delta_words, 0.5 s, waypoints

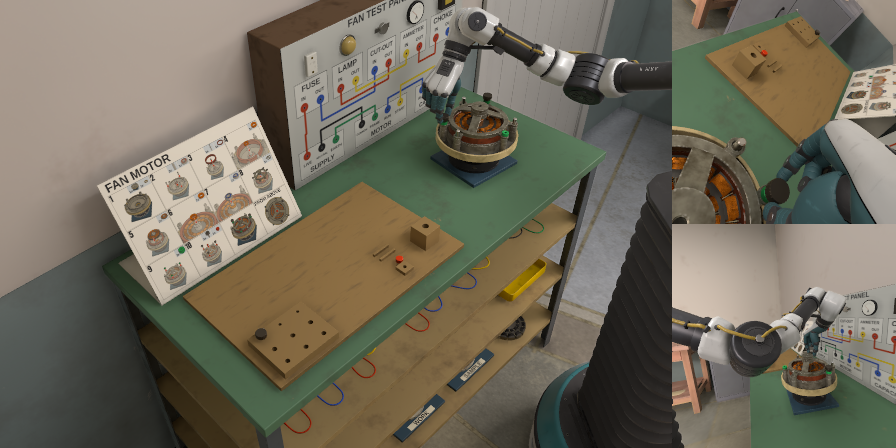R 232 941 1437, 0 100 0, -60 0 -80, 10, tips 15 30 124, 15 66 126, 6 43 74, -10 40 66, -21 39 59. Base. Camera 1098, -3 67 74, 100 4 0

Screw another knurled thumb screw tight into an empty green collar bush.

R right 0 cw 22 close 10t503531487i505468486m500500497r500500497l500500498
